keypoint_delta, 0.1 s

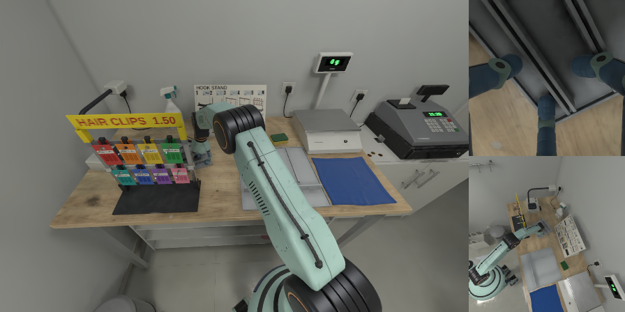R -179 650 620, -16 99 2, 67 10 74, 47, tips 0 -33 146, 28 16 145, -26 14 149. Base. Camera 678, 0 71 71, 100 0 0

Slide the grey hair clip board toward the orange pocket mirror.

R499503500502500504496499497t500500500i500499500m505497501 B500500500
